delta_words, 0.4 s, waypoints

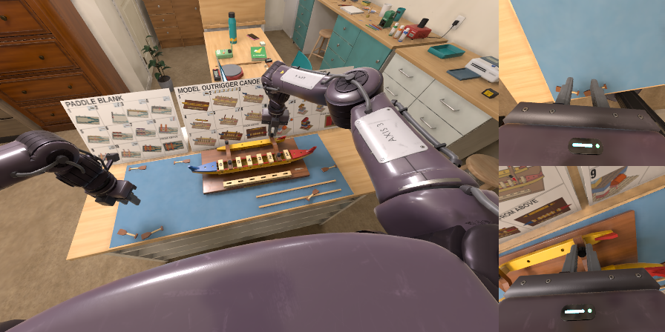R 109 573 557, 0 100 0, 100 0 -6, 15. L -413 555 212, 0 100 0, 100 0 -7, 32. Base. Camera 682, 0 84 54, 100 0 0

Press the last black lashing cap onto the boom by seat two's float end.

R down 5 near 1 close 15 B500500500
